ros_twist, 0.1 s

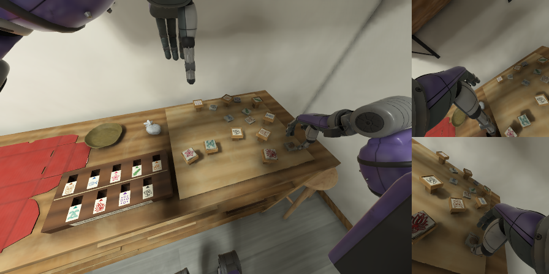R 382 -408 855, 0 0 -100, 99 -14 0, 45, tips 15 17 124, 24 77 126, 6 77 125, -10 40 66. L 480 -64 1109, 0 0 -100, -100 0 0, 96, tips 15 12 123, 21 -106 124, 4 -106 125, -13 -107 122. Base. Head -16 50. Camera 181 -22 1229, 62 -18 -77, -28 -96 0

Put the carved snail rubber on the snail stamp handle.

right_twist: {linear: {x: 0.000, y: -0.001, z: -0.050}, angular: {x: 0.00, y: 0.00, z: 0.00}}
right_gripper: {position: 0.046}
right_thumb: {thumb_x: 0.000, thumb_y: 0.000, thumb_z: 0.000}
right_index: {index_x: 0.000, index_y: 0.000, index_z: 0.000}
right_middle: {middle_x: 0.000, middle_y: 0.000, middle_z: 0.000}
right_ring: {ring_x: 0.000, ring_y: 0.000, ring_z: 0.000}
left_twist: {linear: {x: 0.000, y: 0.000, z: 0.000}, angular: {x: 0.00, y: 0.00, z: 0.00}}
left_gripper: {position: 0.096}
left_thumb: {thumb_x: 0.000, thumb_y: 0.000, thumb_z: 0.000}
left_index: {index_x: 0.000, index_y: 0.000, index_z: 0.000}
left_middle: {middle_x: 0.000, middle_y: 0.000, middle_z: 0.000}
left_ring: {ring_x: 0.000, ring_y: 0.000, ring_z: 0.000}
cmd_vel: {linear: {x: 0.000, y: 0.000}, angular: {z: 0.00}}
head: {pan: 0.00, tilt: 0.00}
